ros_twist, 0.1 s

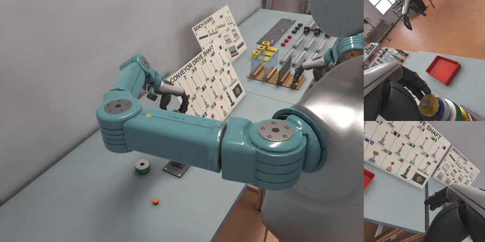R 404 -338 213, 0 0 -100, 100 0 0, 96, tips 15 -12 123, 21 106 124, 4 106 125. L 531 163 241, 0 1 -100, -2 100 1, 38, tips 15 -20 124, 24 -73 125, 6 -73 125. Base. Camera -194 554 844, 69 -39 -61, -54 -84 -6

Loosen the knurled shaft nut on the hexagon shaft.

right_twist: {linear: {x: 0.000, y: 0.000, z: 0.000}, angular: {x: 0.00, y: 0.00, z: 0.00}}
right_gripper: {position: 0.096}
right_thumb: {thumb_x: 0.000, thumb_y: 0.000, thumb_z: 0.000}
right_index: {index_x: 0.000, index_y: 0.000, index_z: 0.000}
right_middle: {middle_x: 0.000, middle_y: 0.000, middle_z: 0.000}
left_twist: {linear: {x: -0.005, y: -0.004, z: 0.003}, angular: {x: -0.06, y: 0.04, z: -1.09}}
left_gripper: {position: 0.030}
left_thumb: {thumb_x: 0.000, thumb_y: 0.000, thumb_z: 0.000}
left_index: {index_x: 0.000, index_y: 0.011, index_z: 0.000}
left_middle: {middle_x: 0.000, middle_y: 0.000, middle_z: 0.000}
cmd_vel: {linear: {x: 0.000, y: 0.000}, angular: {z: 0.00}}
